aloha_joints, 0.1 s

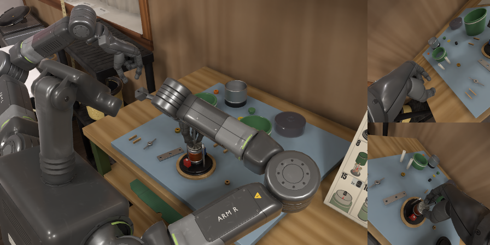R joints 118 24 -74 118 -104 95 -103, 436 2 117, 0 0 -100, 96 28 0, 15, tips 16 32 124, 24 61 126, 6 62 125, -10 40 66, -21 39 59. L joints 148 70 -96 114 99 -86 34, 449 292 194, 0 0 -100, -98 21 0, 11, tips 15 -28 124, 15 -65 125, 6 -44 74, -10 -40 66, -22 -39 59. Torso joints 149. Base. Camera -84 -587 745, 52 62 -59, 74 -67 -6
[2.578, 1.215, -1.671, 1.987, 1.730, -1.502, 0.600, 0.12, 0.015, -0.028, 0.124, 0.015, -0.065, 0.125, 0.006, -0.044, 0.074, -0.010, -0.040, 0.066, -0.022, -0.039, 0.059, 2.056, 0.412, -1.290, 2.066, -1.808, 1.664, -1.799, 0.16, 0.016, 0.032, 0.124, 0.024, 0.061, 0.126, 0.006, 0.062, 0.125, -0.010, 0.040, 0.066, -0.021, 0.039, 0.059, 0.149, 0.000, 0.000, 0.000]

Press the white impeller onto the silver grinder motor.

[2.562, 1.191, -1.677, 1.986, 1.714, -1.484, 0.628, 0.14, 0.015, -0.026, 0.124, 0.015, -0.067, 0.125, 0.006, -0.044, 0.075, -0.010, -0.040, 0.066, -0.021, -0.039, 0.059, 2.072, 0.410, -1.276, 2.049, -1.785, 1.675, -1.812, 0.16, 0.015, 0.031, 0.124, 0.024, 0.061, 0.126, 0.006, 0.061, 0.125, -0.010, 0.040, 0.067, -0.021, 0.039, 0.060, 0.149, 0.000, 0.000, -0.001]
